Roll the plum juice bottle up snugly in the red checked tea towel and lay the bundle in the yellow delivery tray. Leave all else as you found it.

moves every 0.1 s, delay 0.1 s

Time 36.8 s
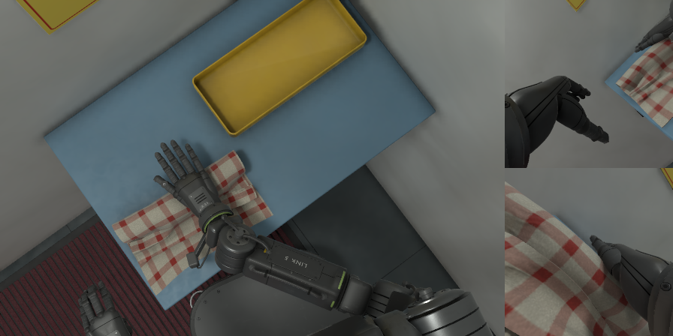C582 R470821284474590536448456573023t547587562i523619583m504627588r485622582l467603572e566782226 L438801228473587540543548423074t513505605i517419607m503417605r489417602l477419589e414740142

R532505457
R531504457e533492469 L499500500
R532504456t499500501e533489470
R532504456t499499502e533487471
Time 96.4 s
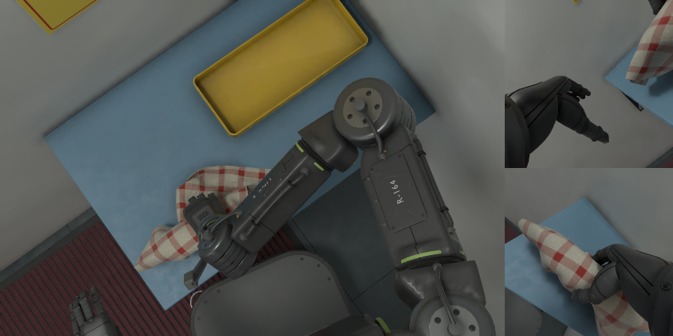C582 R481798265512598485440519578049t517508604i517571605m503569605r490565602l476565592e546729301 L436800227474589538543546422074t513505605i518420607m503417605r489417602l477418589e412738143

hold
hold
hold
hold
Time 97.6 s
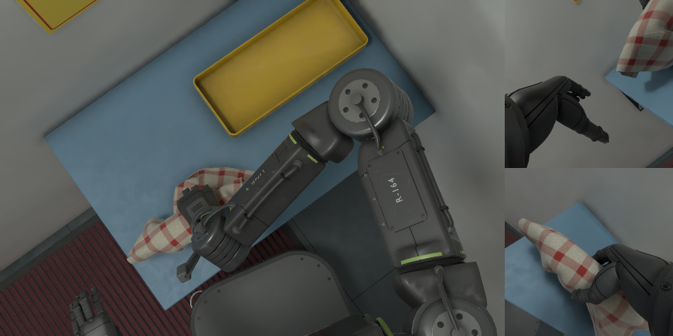C582 R478791270511598486441518579049t517508604i517571605m503569605r490565602l476565592e541714303 L436800227474589538543546422074t513505605i517420607m503417605r489417602l477418589e412738143

R482458527502502501500e494446500
R482459527503502502500e496451498
R481461528505501504500e498458497
R480463529506501505500e501466497
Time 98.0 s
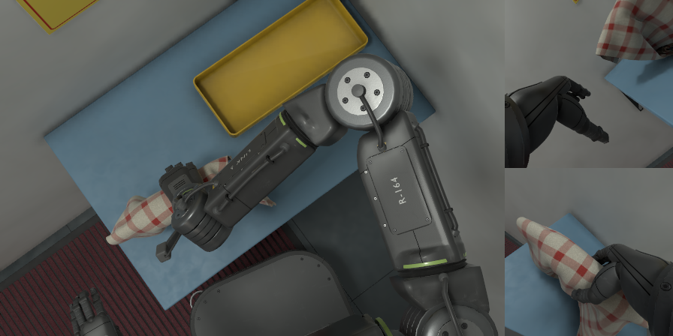C582 R471778279510599487442516580049t517508604i517571605m503569605r490565602l476565592e539700303 L436800227474589538543546422074t513505605i517420607m503417605r489417602l477418589e412738143

R480468530509501507500e501475497
R480472531511501508500e502481498
R479476532514501510500e500486498
R479480533516501511500e498491498
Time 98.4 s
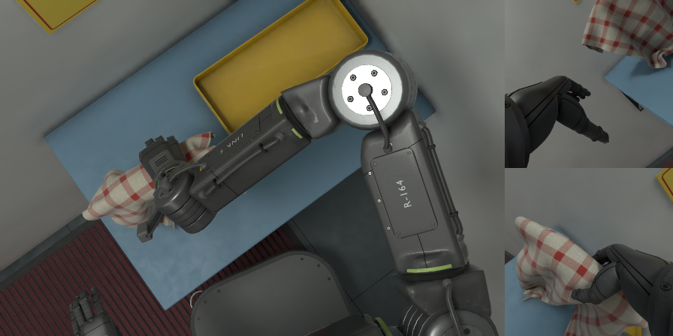C582 R465769287504600495442506581049t517508604i517571605m503569605r490565602l476565592e539695302 L436800227474589538543546422074t513505605i517420607m503417605r489417602l477418589e412739143

R478483534518500512500e496495498
R478485534518500513500e498504500
R478486534519500513500e497507500
R478487533519500514500e497507500
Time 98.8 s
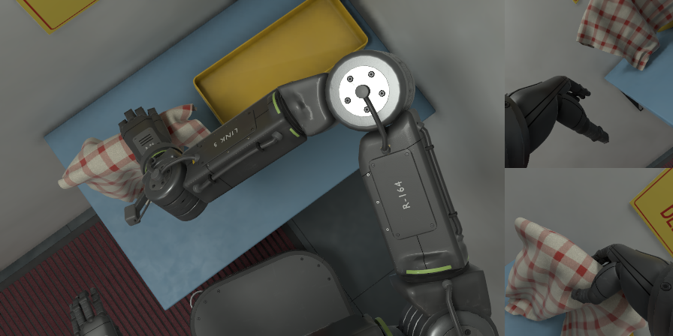C582 R456762300490598515443482580049t517508604i517571605m503569605r490565602l476565592e538695302 L436800227474589538543546422074t513505605i517420607m503417605r489417602l477418589e412738143

R479487533519500513500e495505499
R481488530517500513500e492506498
R484490524514500510500e495505499
R489492518511500508500e496503499 Li500498499
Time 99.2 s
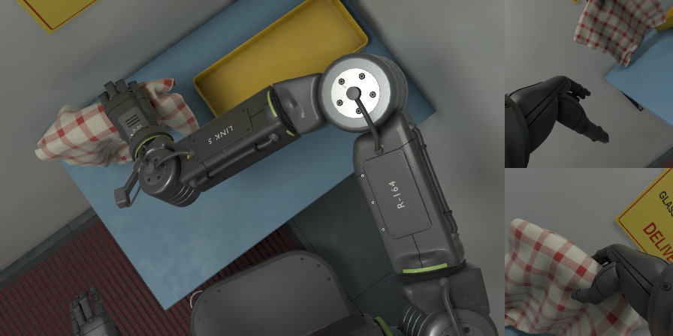C582 R448758311476591534448459575049t517508604i518571605m503569605r490565602l476565592e536698301 L436800227474589538543546422074t513505605i517419607m503417605r489417602l477418589e412738143

R494495510507500505500e497500499 Li500498499
Re498497499
hold
hold
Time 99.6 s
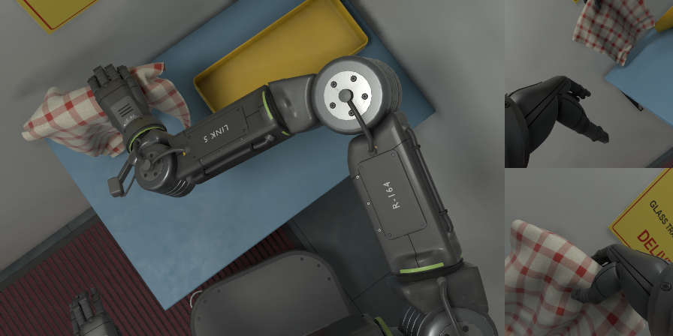C582 R445757315472587541450451571048t517508604i518570605m503568605r490565602l476565592e535699301 L436800227474589538543546422074t513505605i517421607m503417605r489417602l477418589e412738143

Li501496498
hold
hold
hold
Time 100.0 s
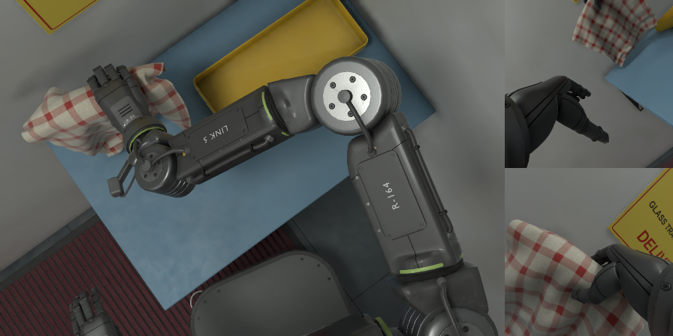C582 R445757315472587541450450571048t517508604i518570605m503568605r490565602l476565592e535699301 L436800227474589538543546422074t513505605i518421607m503417605r489417602l477418589e412738143

R502499500
hold
hold
hold
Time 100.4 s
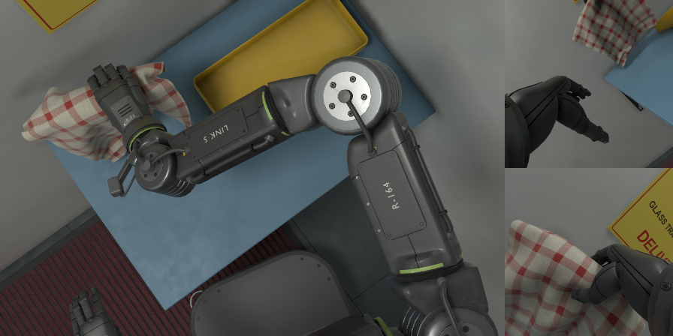C582 R445757316472587541450450571048t517508604i518570605m503568605r490565602l476565592e535699301 L436800227474589538543546422074t513505605i518420607m503417605r489417602l477418589e412738143

R502499499
hold
hold
hold
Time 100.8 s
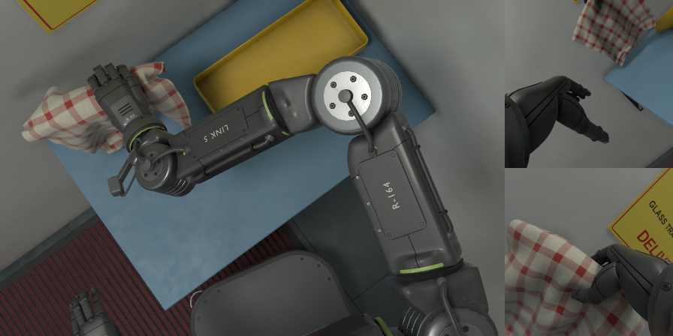C582 R445757316472587541450450571048t517508604i518570605m503568605r490565602l476565592e535699301 L436800227474589538543546422074t513505605i518420607m503417605r489417602l477418589e412738143

hold
hold
hold
hold
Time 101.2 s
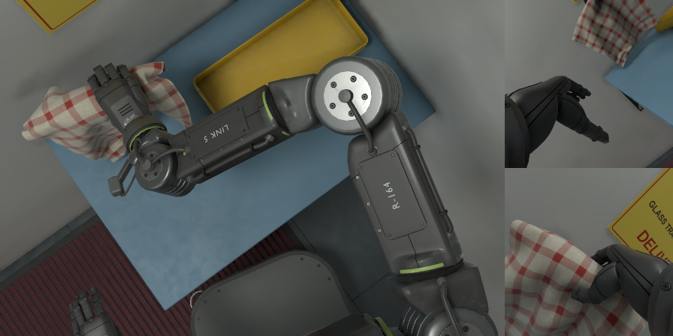C582 R445757316472587541450450571048t517508604i518570605m503568605r490565602l476565592e535699301 L436800227474589538543546422074t513505605i518420607m503417605r489417602l477418589e412738143

hold
hold
hold
hold
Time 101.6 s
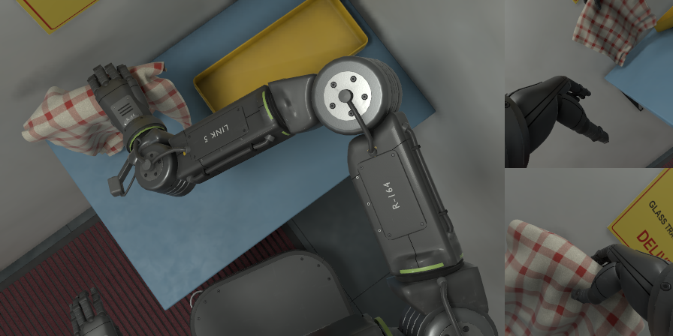C582 R445757316472587541450450571048t517508604i518570605m503568605r490565602l476565592e535699301 L436800227474589538543546422074t513505605i518420607m503417605r489417602l477418589e412738143

hold
hold
hold
hold
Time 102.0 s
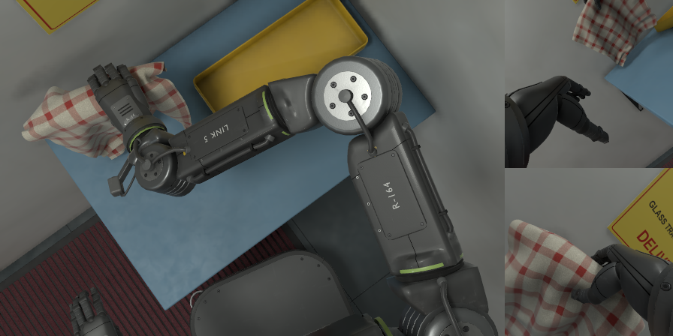C582 R445757316472587541450450571048t517508604i518570605m503568605r490565602l476565592e535699301 L436800227474589538543546422074t513505605i518420607m503417605r489417602l477418589e412738143

hold
hold
Li500497499
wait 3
R504504497499498502500
R507509495497495503500
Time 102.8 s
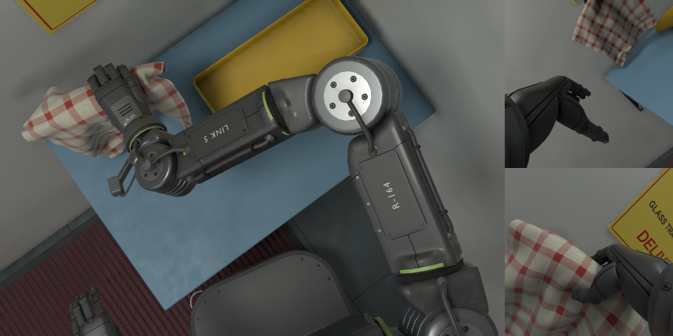C582 R445757316472587541450450571048t517508604i518570605m503568605r490565602l476565592e535699301 L436800227474589538543546422074t513505605i518420607m503417605r489417602l477418589e412738143

R511518492494491504500
R515523489492488505500
R518527484492487505500e528512508
R520527479492489504500e525512506
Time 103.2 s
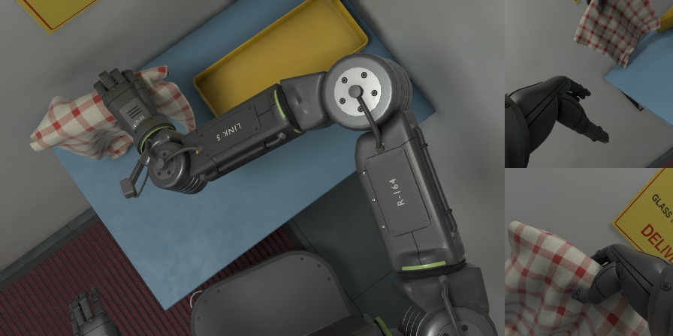C582 R448762313465588533445452569049t516508604i517571605m503568605r490565602l476565592e542703304 L436800227474589538543546422074t513505605i518420607m503417605r489417602l477418589e412738143

R522526473493492502500e519509504
R523524469494496500500e515509503
R524523467495498498500e509509501
R524523467496500498500e507509501
